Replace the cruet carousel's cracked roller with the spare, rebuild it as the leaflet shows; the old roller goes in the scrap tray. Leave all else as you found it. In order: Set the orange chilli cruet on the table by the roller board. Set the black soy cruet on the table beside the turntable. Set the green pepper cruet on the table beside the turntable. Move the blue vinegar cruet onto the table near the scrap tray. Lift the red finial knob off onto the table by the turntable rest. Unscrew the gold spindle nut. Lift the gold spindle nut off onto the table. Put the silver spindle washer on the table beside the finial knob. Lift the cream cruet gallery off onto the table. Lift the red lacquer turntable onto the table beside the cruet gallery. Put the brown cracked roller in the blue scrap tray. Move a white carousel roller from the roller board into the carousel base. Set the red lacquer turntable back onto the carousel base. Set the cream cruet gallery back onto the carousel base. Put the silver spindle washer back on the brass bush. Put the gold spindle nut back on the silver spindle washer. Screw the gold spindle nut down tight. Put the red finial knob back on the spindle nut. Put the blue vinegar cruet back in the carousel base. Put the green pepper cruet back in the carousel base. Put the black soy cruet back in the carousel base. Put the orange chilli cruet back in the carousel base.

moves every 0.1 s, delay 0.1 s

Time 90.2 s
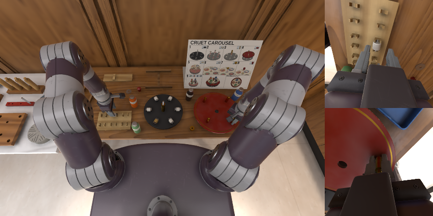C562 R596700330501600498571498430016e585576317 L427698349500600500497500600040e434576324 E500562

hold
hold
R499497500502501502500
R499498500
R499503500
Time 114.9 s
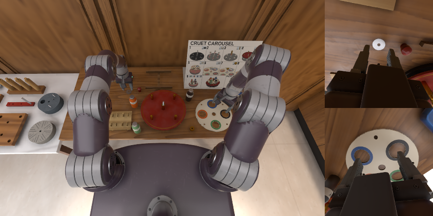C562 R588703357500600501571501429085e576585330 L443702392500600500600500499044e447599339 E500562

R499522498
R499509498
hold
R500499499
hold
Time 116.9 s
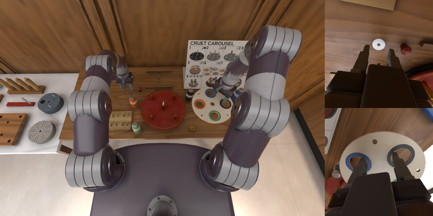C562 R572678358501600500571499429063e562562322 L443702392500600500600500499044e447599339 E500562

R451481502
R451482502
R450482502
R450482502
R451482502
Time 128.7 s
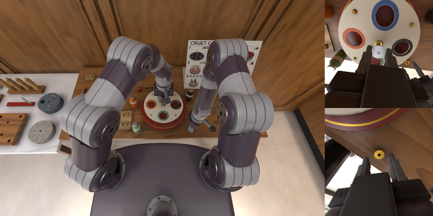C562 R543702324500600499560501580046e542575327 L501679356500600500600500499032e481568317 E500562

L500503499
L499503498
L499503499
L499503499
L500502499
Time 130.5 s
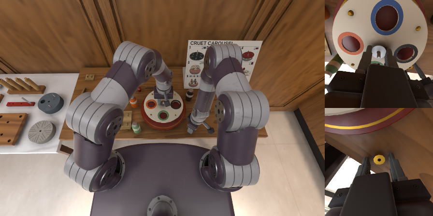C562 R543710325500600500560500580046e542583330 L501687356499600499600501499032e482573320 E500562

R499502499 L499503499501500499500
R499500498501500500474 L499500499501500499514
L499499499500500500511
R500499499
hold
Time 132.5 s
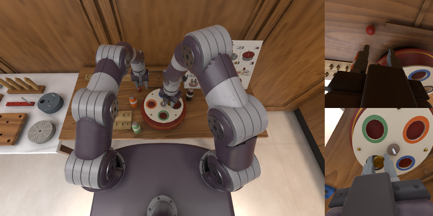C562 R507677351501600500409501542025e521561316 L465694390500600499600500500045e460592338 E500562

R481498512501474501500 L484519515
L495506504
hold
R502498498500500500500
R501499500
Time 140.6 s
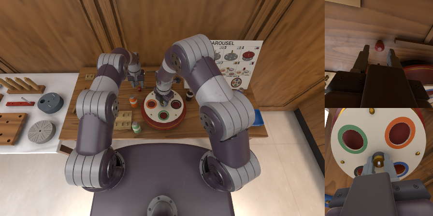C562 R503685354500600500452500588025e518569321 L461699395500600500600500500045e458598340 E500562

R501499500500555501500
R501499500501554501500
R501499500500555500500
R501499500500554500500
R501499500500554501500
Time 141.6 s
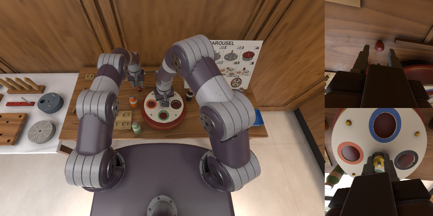C562 R503685354500600500600500510025e518569321 L461699395500600500600500500045e458598340 E500562

R501499500500554501500
R501499500500554501500
R500499500501555501500
R500499500501555501500
R500499500500555501500
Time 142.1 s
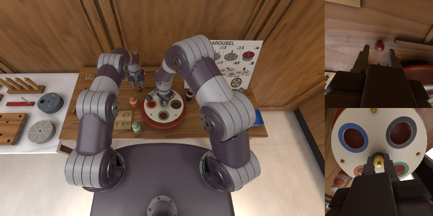C562 R503685354501600500559499419025e518569321 L461699394500600500600500500045e458598340 E500562

R500499500501554501500
R500499500501554501500
R500499500501554501500
R500499500501554501500
R500499500501554501500
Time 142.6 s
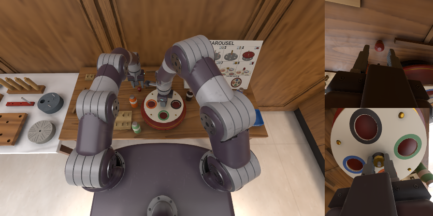C562 R503685354500600499460500408025e518569321 L461699394500600500600500500045e458598340 E500562

R500499500501546501515
R500499500501506500508
R501499499500464500500
R501499499500445500500
R500499499501441500500
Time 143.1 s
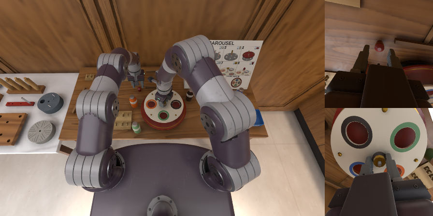C562 R503685354500600500481500402033e518569320 L461699394500600500600500500045e458598340 E500562

R500499499501442500500
R501499499500441499500
R501500499500441499500
R500500499500442500500
R500499499500442500500
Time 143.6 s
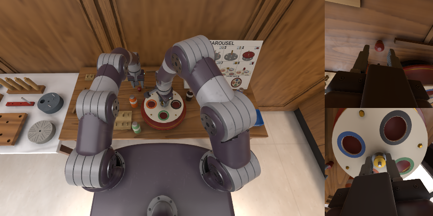C562 R503685354500600500573500432033e518569320 L461699394500600500600500500045e458598340 E500562

R501499499500442499500
R501499498500442499500
R500499498500442500500
R500499499500441500500
R501499500500442499500
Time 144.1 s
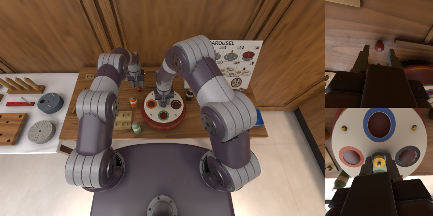C562 R503685354500600500593500536033e518569320 L461699394500600500600500500045e458598340 E500562

R501499499500441499500
R500499499500442500500
R500499499501442500500
R501499499501441500500
R501499499500442499500
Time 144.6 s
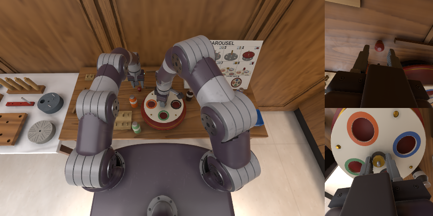C562 R503685354500600500508500600033e518569320 L461699394500600500600500500045e458598340 E500562

R500499499500442499500
R500499499500441500500
R500499499501441500500
R501499499501441500500
R501499499500442500500
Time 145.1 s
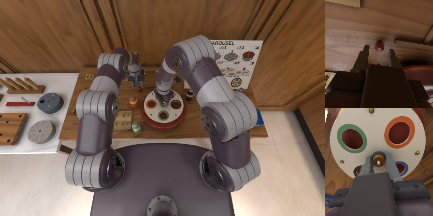C562 R503685354500600500408500540033e518569320 L461699394500600500600500500045e458598340 E500562

R500499499500442500500
R500499499501446500500
R501499499501467500500
R501499499
R500499499500499500500
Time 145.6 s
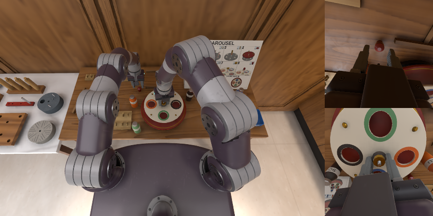C562 R503685354500600500402500478033e518569320 L461699394500600500600500500045e458598340 E500562

hold
R501499499500504500486
R501499499500525500500
R500499499500547500500
R501499499500557500500
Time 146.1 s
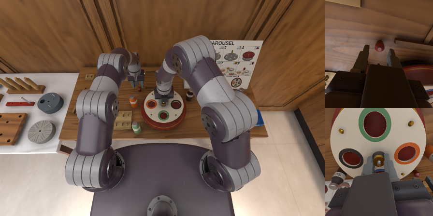C562 R503685354500600500401500515025e518569320 L461699394500600500600500500045e458598340 E500562

R500499499500559501500
R500499499500559501493
R500499499500558501504
R500500500500558501500
R500500500500559501500
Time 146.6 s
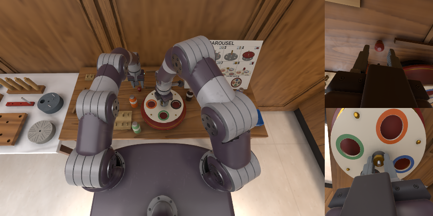C562 R503685354501600500470500595025e518569320 L461699394500600500600500500045e458598340 E500562

R500500500500559501500
R500500500500559501500
R500500500500559501500
R500500500501558501500
R500500500501558501500
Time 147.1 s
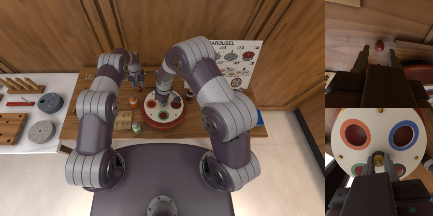C562 R503685354501600500581500559025e518569320 L461699395500600500600500500045e458598340 E500562

R500500501501558501500
R500500501501558501500
R500500501501558501500
R500500501501558501500
R501500501501558501500
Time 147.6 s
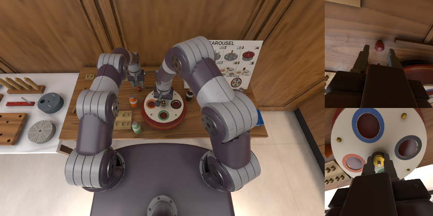C562 R503685354501600499593499464025e518570320 L461699395500600500600500500045e458598340 E500562

R501500501501558501500
R501500501501559501500
R501500501501559501500
R501500501501559501500
R501500500501559501500
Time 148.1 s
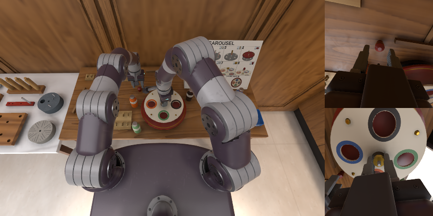C562 R503685354500600499496499400025e518570320 L461699395500600500600500500045e458598340 E500562

R501500500501558500500
R501500500501558500500
R501500500501551500514
R501500500501509500508
R501499499501464500500
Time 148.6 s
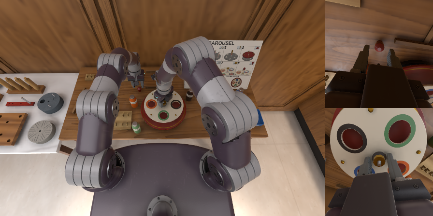C562 R503686354500600500434500425033e518570320 L461699394500600500600500500045e458598340 E500562

R501499499501445500500
R500499499500442499500
R500499499500441499500
R500499499500442500500
R501499499500442500500
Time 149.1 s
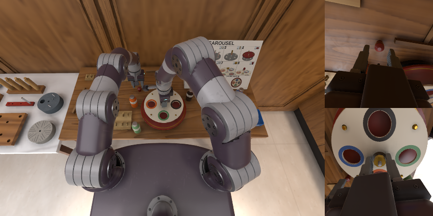C562 R503685354500600500536500407033e518570320 L461699394500600500600500500045e458598340 E500562

R501499499500441500500
R501500499500442500500
R501500499500442499500
R500499499501442499500
R500499498500442500500
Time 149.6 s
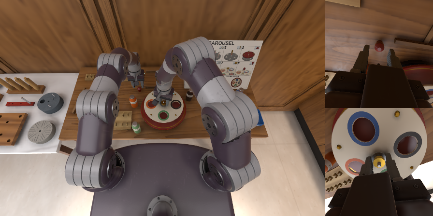C562 R503685354500600500600500492033e518570320 L461699394500600500600500500045e458598340 E500562

R501499498500441500500
R501499499500442500500
R500499499500442499500
R500499500501441499500
R500499499501441500500
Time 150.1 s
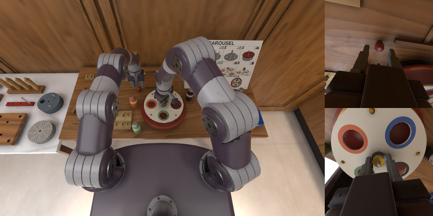C562 R503685354500600500550500586033e518570320 L461699394500600500600500500045e458598340 E500562

R501500499500442500500
R501500499500442499500
R500499499501442499500
R500499499501442500500
R501499499500441500500
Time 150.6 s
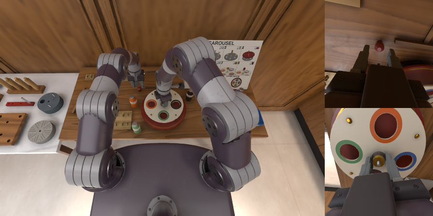C562 R503686354500600500445500583033e518570320 L461699394500600500600500500045e458598340 E500562

R501499499500441499500
R500499499501442499500
R500499499500442500500
R500499499500449500486
R501499499500492500500
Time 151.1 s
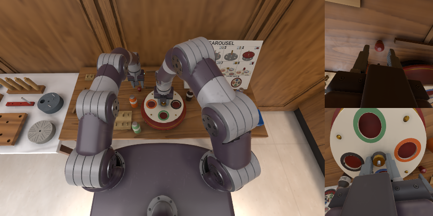C562 R503685354500600500400500490026e518570320 L461699394500600500600500500045e458598340 E500562

R501499499500536500500
R501499499500555501500
R500499499500558501493
R500499499500559500504
R500499499500558500500
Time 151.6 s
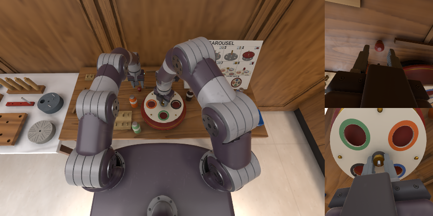C562 R503685354500600500441500580025e518570320 L461699394500600500600500500045e458598340 E500562

R500499499500559501500
R500499499500559501500
R499499500500558501500
R499499500500558501500
R499499500500558501500
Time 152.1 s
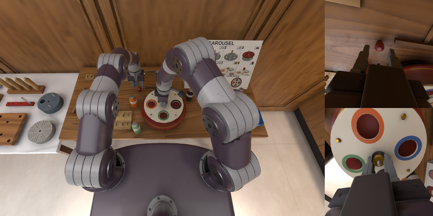C562 R503686354501600500537500593025e518570320 L461699394500600500600500500045e458598340 E500562

R499499500500559501500
R500499501501558501500
R500499501501558501500
R500499501501558501500
R500499501501558501500
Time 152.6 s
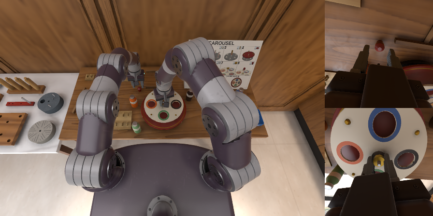C562 R503686354501600499600499496025e518570320 L461699395500600500600500500045e458598340 E500562

R500499501501558501500
R501499501501559501500
R501499501501559501500
R501499501501558501500
R501499501501558501500
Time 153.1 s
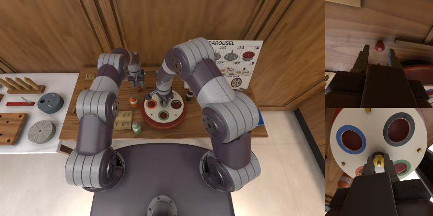C562 R503686354501600499550499413025e519570320 L461699395500600500600500500045e458598340 E500562

R501499501501558501500
R502500501501558501500
R502500500501559500500
R502500500501559500500
R502500500501554500500
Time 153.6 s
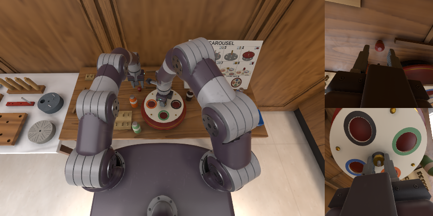C562 R503686354500600499443499418025e519570320 L461699394500600500600500500045e458598340 E500562

R502499499501533500500
R501499499501511500500
hold
R501499499500500500500
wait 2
R501499499500475499515
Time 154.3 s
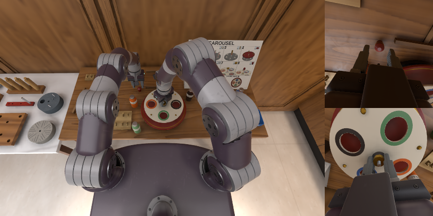C562 R503686354500600500422500438025e519570320 L461699394500600500600500500045e458598340 E500562

R501499499500450499508
R501499499500442500500
R501500499500442500500
R501500499500442500500
R500499499500442500500
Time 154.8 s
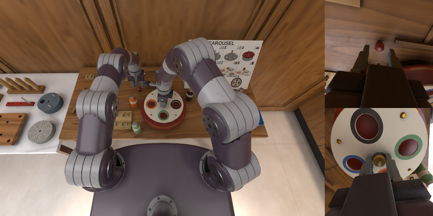C562 R503686354500600500504500400033e518570320 L461699394500600500600500500045e458598340 E500562

R500499499501442500500
R500499499501442500500
R501499499500442499500
R501499499500441499500
R500499499500442500500
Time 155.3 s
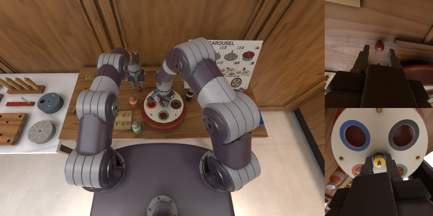C562 R503686354500600500592500460033e518570319 L461699394500600500600500500045e458598340 E500562

R500499499500442500500
R501499499500441499500
R501499499500441499500
R500499499500442500500
R500499499500442500500
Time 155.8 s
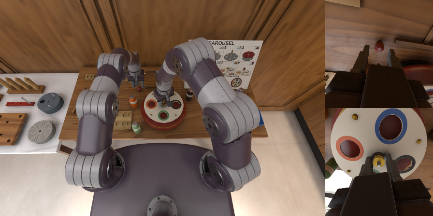C562 R503686354500600500576500565033e519570320 L461699394500600500600500500045e458598340 E500562

R501500499501441500500
R501500499501442499500
R500499499501442499500
R500499499500441500500
R500499499500441500500
